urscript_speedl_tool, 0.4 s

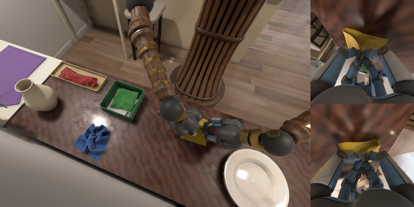R 187 683 240, 44 89 12, 81 -46 36, 6, tips 0 -13 176, 12 2 175, -2 12 174, -10 -1 175. L 264 680 217, -44 80 40, 37 57 -73, 9, tips 0 15 176, 12 -1 176, -1 -14 176, -10 1 174. Base. Camera 745, 2 88 47, 100 -2 0

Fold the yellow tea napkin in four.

speedl(in_tool([-0.035, -0.056, 0.026, -0.12, 0.11, 0.04]), a=5) # right
rq_move(255) # right
set_thumb([0.000, 0.000, 0.000]) # right
set_index([0.000, 0.000, 0.000]) # right
set_middle([0.000, 0.000, 0.000]) # right
set_ring([0.000, 0.000, 0.000]) # right
speedl(in_tool([-0.031, 0.051, 0.027, 0.07, 0.08, -0.09]), a=5) # left
rq_move(255) # left
set_thumb([0.000, 0.000, 0.000]) # left
set_index([0.000, 0.000, 0.000]) # left
set_middle([0.000, 0.000, 0.000]) # left
set_ring([0.000, 0.000, 0.000]) # left
set_base([0.000, 0.000, 0.000])
